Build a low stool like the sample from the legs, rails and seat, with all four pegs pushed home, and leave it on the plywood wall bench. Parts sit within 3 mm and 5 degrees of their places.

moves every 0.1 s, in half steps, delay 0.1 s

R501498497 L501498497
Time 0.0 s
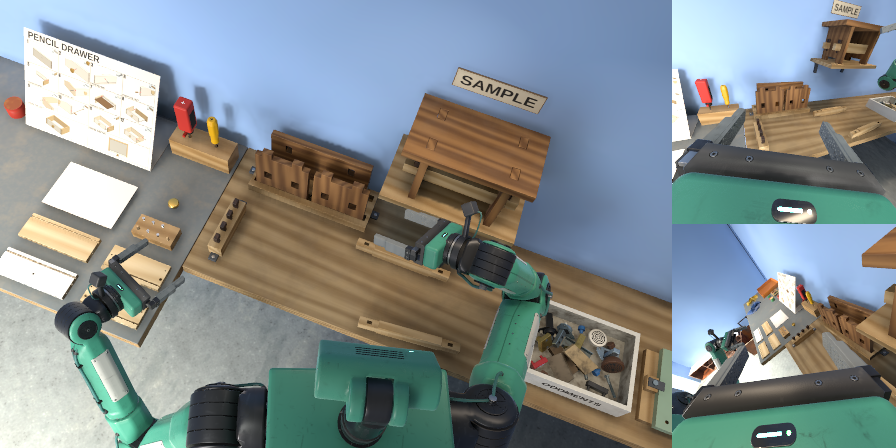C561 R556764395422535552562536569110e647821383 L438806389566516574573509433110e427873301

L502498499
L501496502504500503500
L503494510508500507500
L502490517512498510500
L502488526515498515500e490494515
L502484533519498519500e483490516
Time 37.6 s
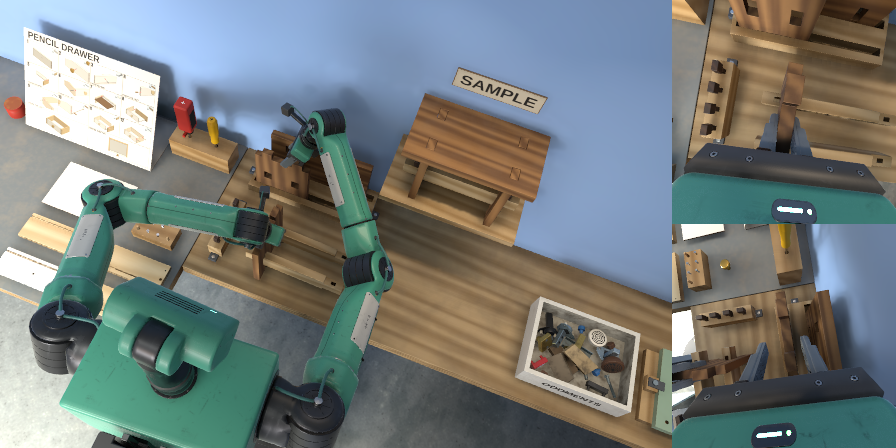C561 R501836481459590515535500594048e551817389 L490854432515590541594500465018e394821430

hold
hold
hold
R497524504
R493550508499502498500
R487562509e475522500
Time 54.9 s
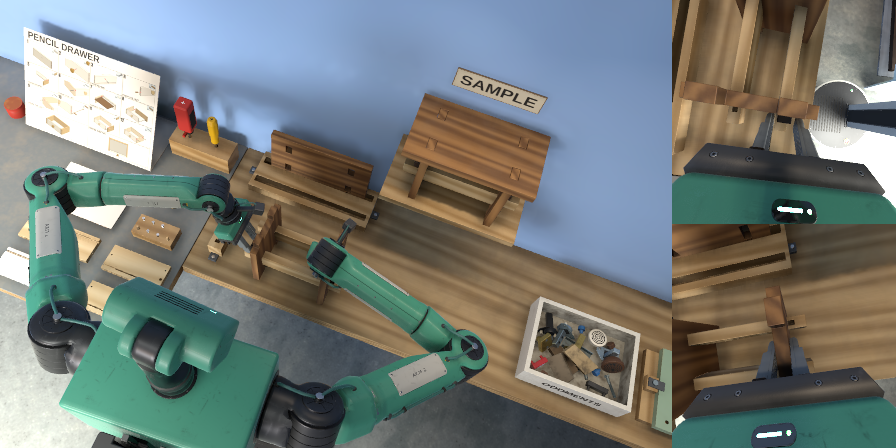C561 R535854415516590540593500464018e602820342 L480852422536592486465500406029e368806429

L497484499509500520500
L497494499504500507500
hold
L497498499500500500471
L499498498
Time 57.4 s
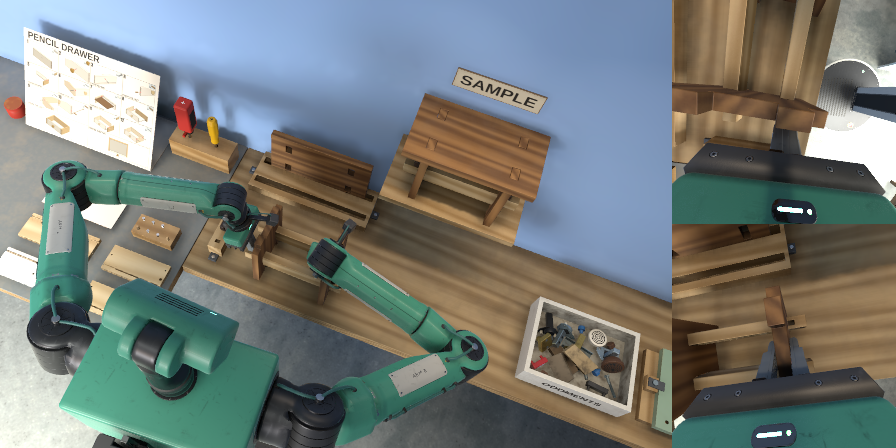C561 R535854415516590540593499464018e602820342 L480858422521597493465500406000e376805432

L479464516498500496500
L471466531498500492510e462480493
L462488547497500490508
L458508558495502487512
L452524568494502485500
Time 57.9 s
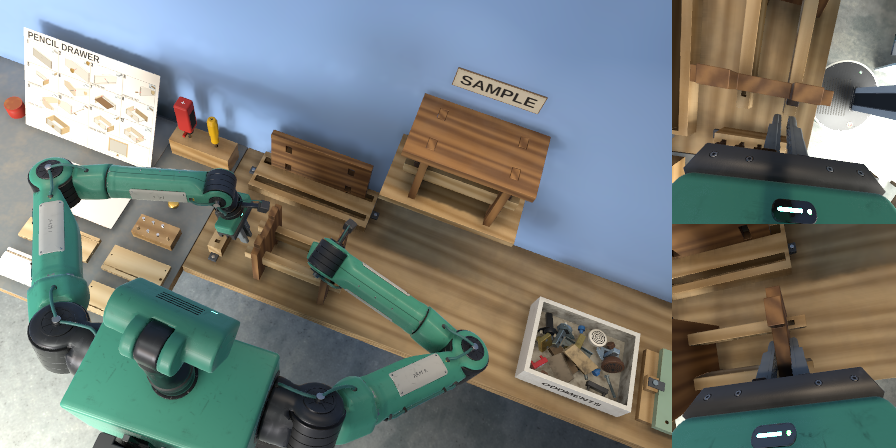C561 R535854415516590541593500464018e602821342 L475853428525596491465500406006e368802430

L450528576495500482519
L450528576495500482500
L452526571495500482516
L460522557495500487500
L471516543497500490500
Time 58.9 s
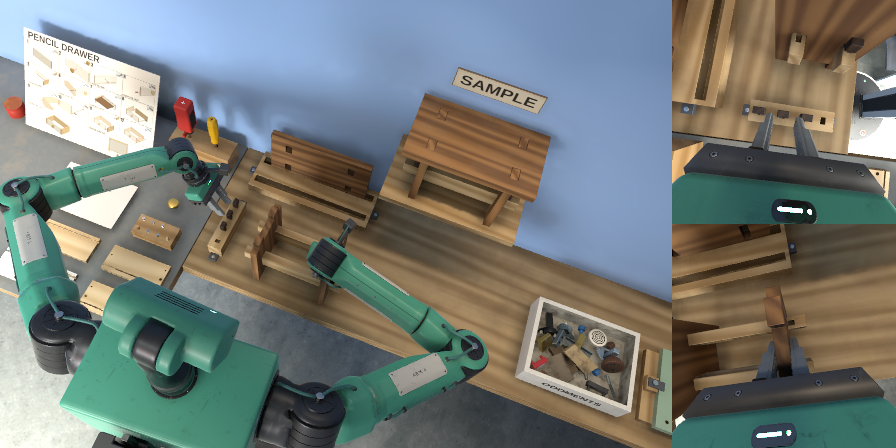C561 R535854415516590540593500464018e602820342 L459863453543589483464500407030e352809422

L504514498498500501500
L507528496495498503500
L507534496
L505528497
L503518496
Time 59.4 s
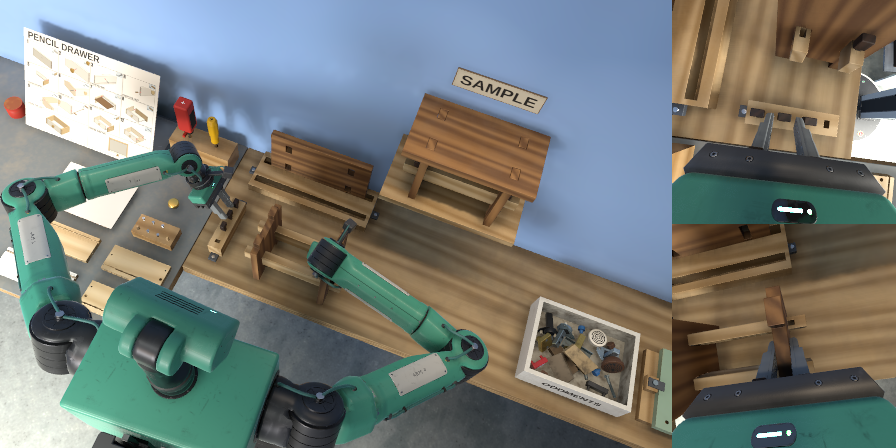C561 R535854415516590540593500464018e602820342 L460868453542589481465497406030e354811422

L500506496
hold
L499498498500500500470
hold
hold
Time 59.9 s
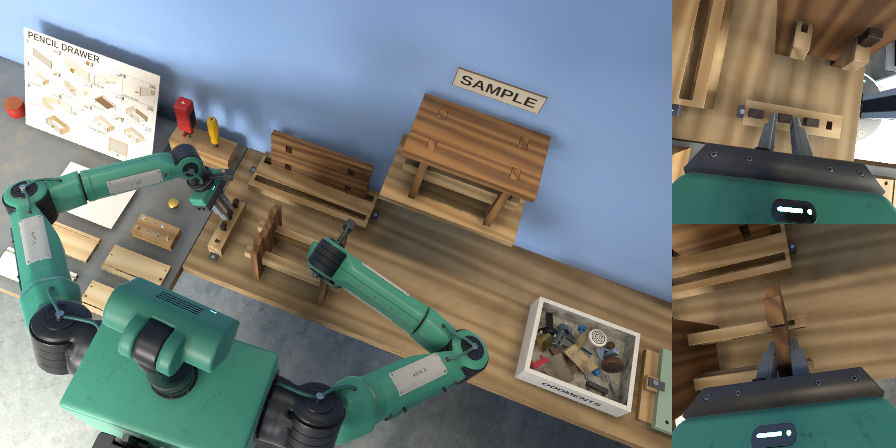C561 R535854415516590540593500464018e602821342 L461870453542589481465497406019e354812422

hold
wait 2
L499474498
L499450498
L501436497
L502436495
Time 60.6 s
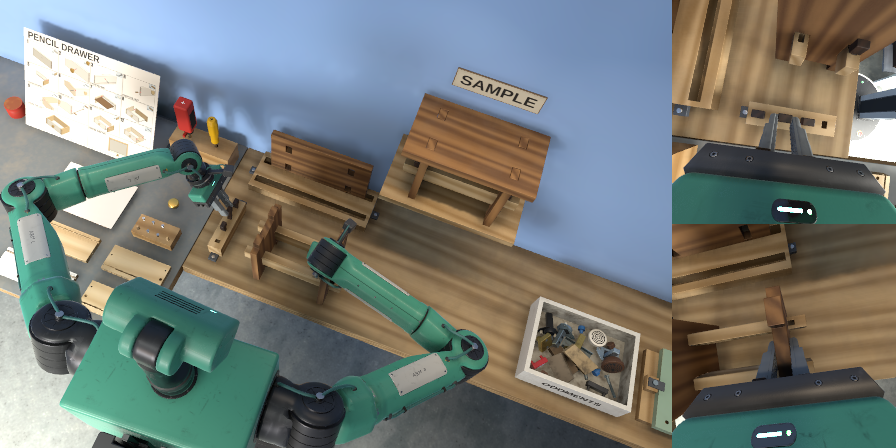C561 R535854415516590540593500464018e602820342 L461864453542589481465497406019e354811422

L511438492e508472511
L526444486
L543462479502500499500
L556476473
L567484469501500497500
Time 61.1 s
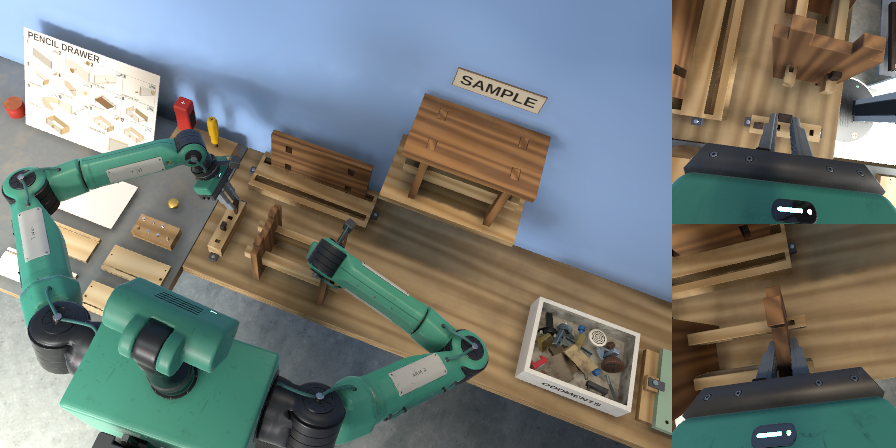C561 R535854415516590540593500464018e602821342 L467851450542589482465498406019e357805425

L574486465503500496500
L567490469
L552492475
L528494485
L508496494502500499500
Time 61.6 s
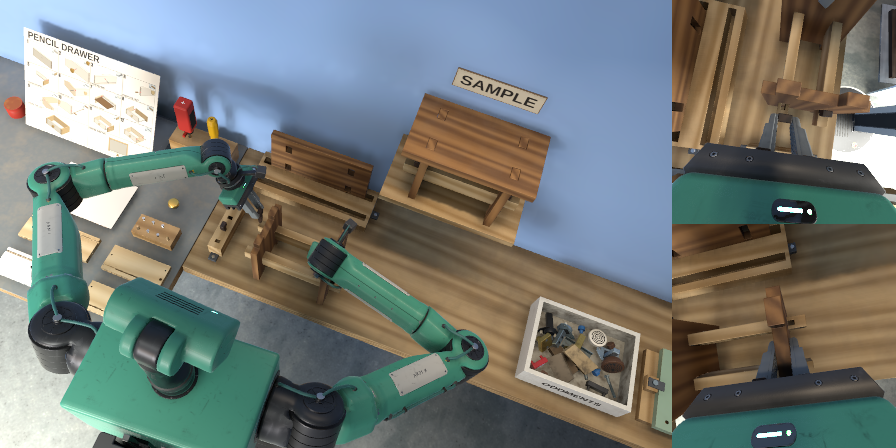C561 R535854415516590541593500464018e602821342 L484848443543589483465499406019e369805430

L499498498
hold
hold
L512504493
L524510490
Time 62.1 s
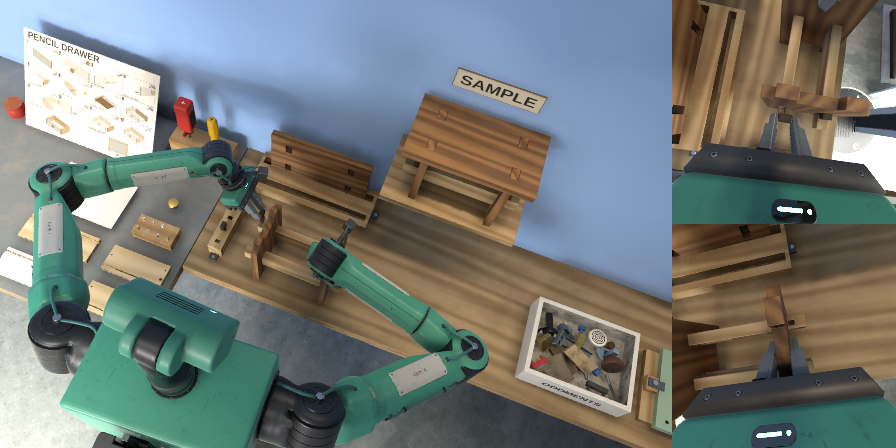C561 R535854415516590541593500464018e602821342 L484848443544588484465500406019e370805430

L519518490
L506520494
L501514497
L499504498
hold
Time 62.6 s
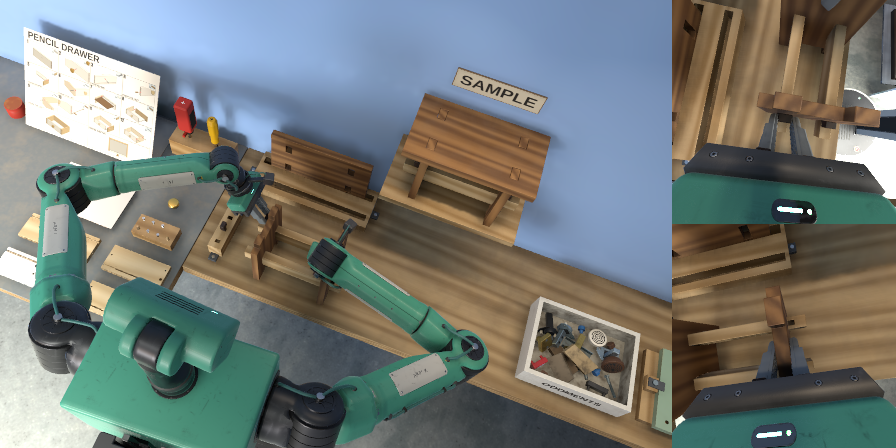C561 R535854415516590541593500464018e602821342 L488853442544588484465500406019e373807431

hold
L499510498
L499520498500500500510
L496516497
L496508497
hold
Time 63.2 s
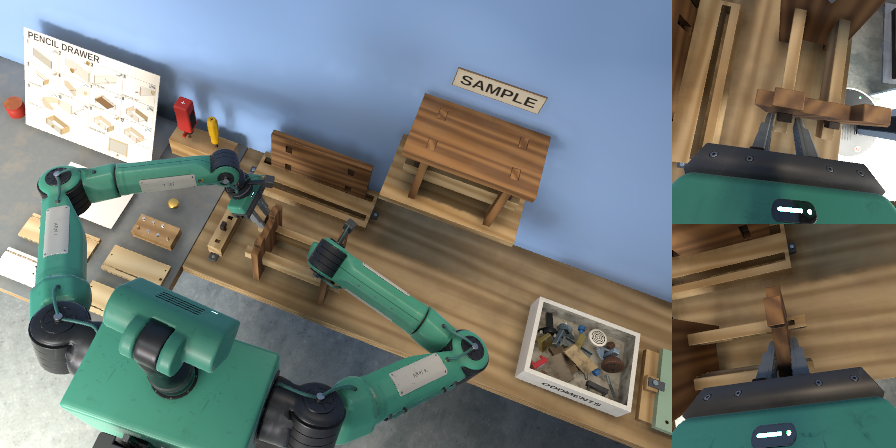C561 R535854415516590540593500464018e602821342 L488856442544588484465500406029e373809430

L499494498501500502500
L499480498505500513500
L497466499510500527500
L497464499512502535500
L496472497511500533500
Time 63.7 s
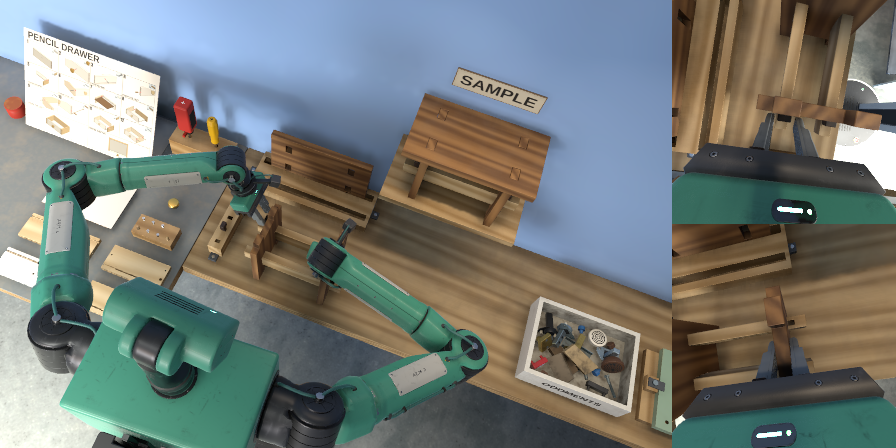C561 R535854415516590540593500464018e602821342 L487851442532594488465500406029e376805432

L497484499507500521500
hold
L495498498501500502500
L495498498502500499471
hold
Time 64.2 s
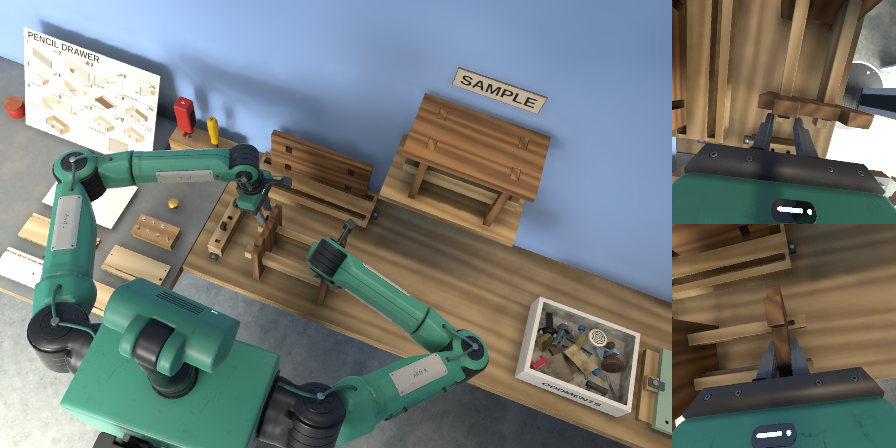C561 R535854415516590541593500464018e602821342 L487849442520598492465499406027e384798435

L499498498500500500500
hold
L499502498
L499514498e504504500
L501526497e504508500
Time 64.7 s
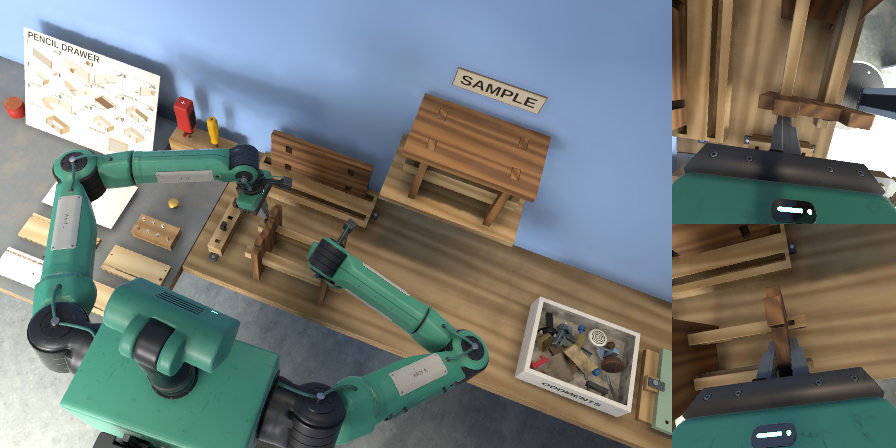C561 R535854415516590541593500464018e602821342 L487849442520598492465499406000e384798435

L501532497
L500534496
L498526496
hold
hold
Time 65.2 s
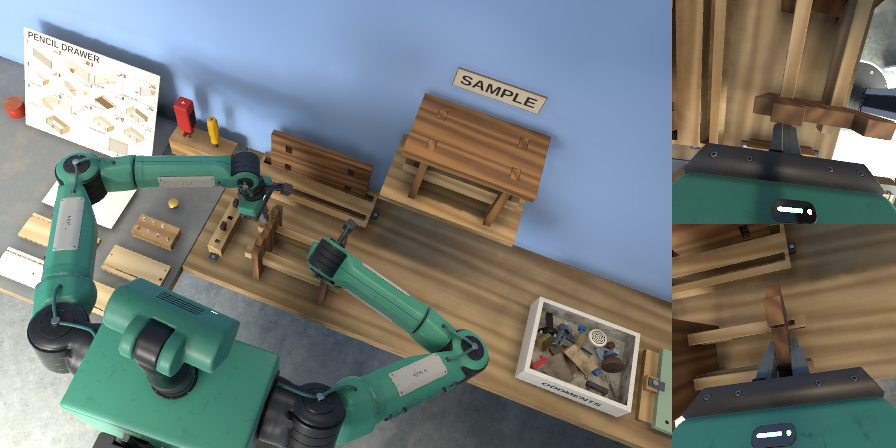C561 R535854415516590540593500464018e602821342 L487856442520598492465500406000e384800434

hold
L499510498
L501520497
L501526497
L498524496
L498518496
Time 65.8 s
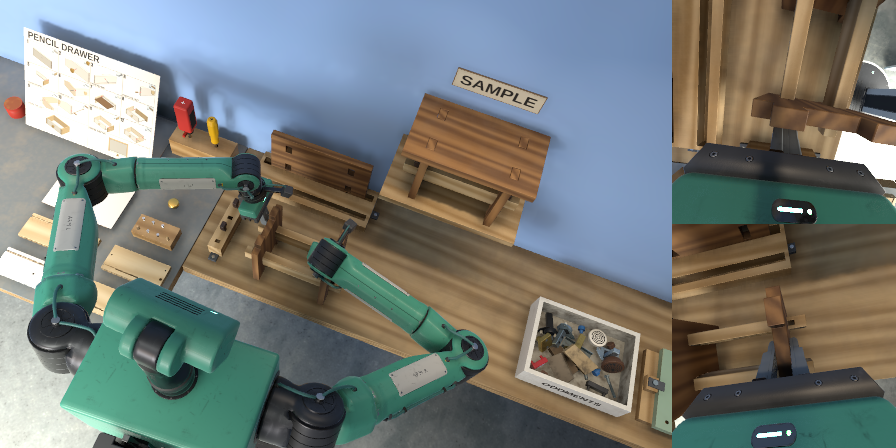C561 R535854415516590540593500464018e602821342 L488859442520598492465500406000e384802434

hold
hold
Re504488503
Re509468504
Re513456507
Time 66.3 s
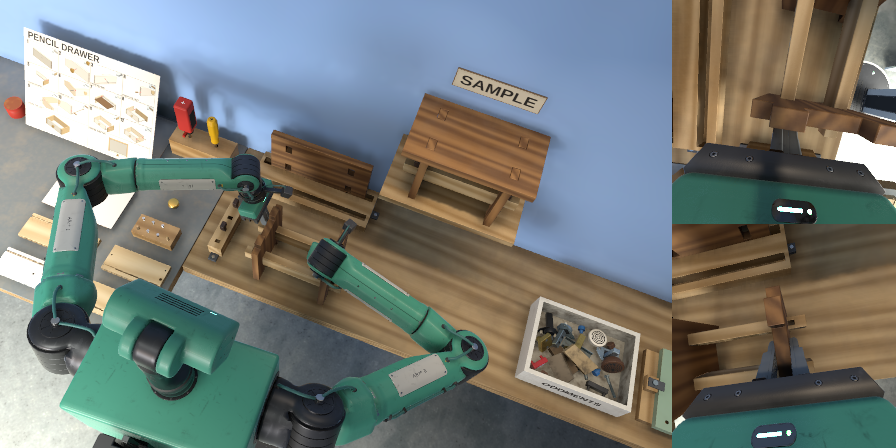C561 R535854415516590541593500464018e602820343 L488859442521598492465500406000e384802434

Re513452507
Re510462506
hold
R497498499
hold
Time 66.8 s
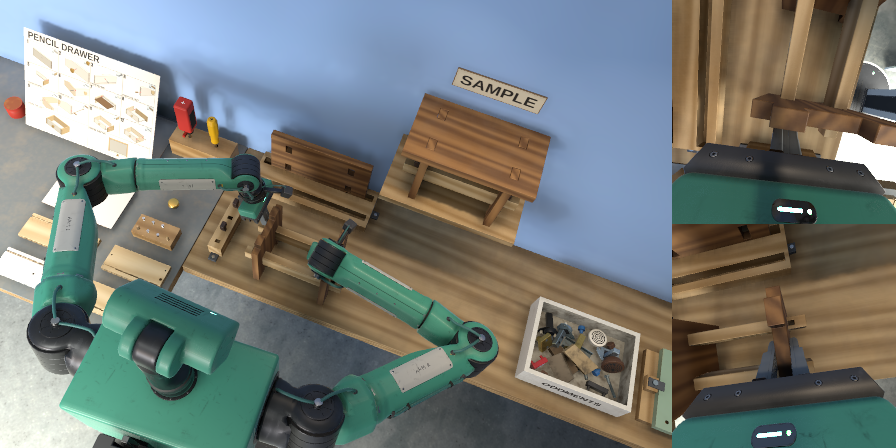C561 R535854415516590541593500464018e605810344 L488859442521597492465500406000e384802434

hold
R498498501501500502526 L488500499
R497494499 L477482503
R493476488 L460468510
R490454476 L446458513
R488440468 L438456515
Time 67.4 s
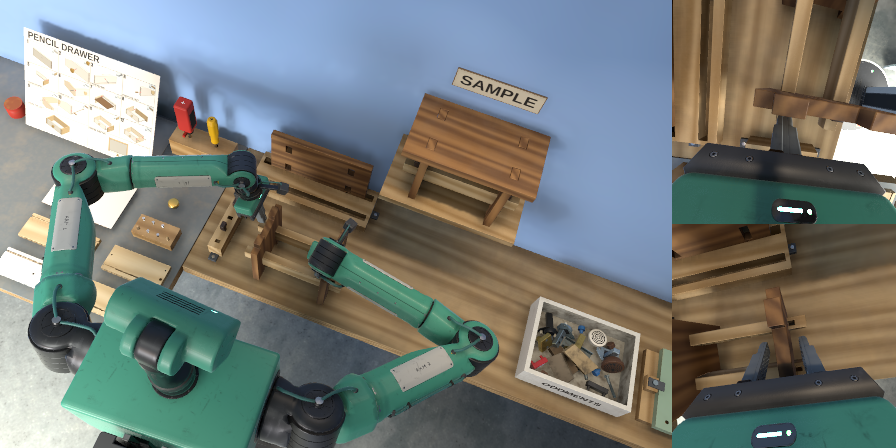C561 R535852415515590541593501464044e605810344 L484856443520598492465499406000e381800434

R486438469499498498500 L440458516499500498540
R482440475499494498500e500470513 L465466507494500494540
R475446484498490501500e496470518 L494474497490498485540
R467464497498484501500 L515470490483498477540
R456486512500476500500 L520462487481496472500
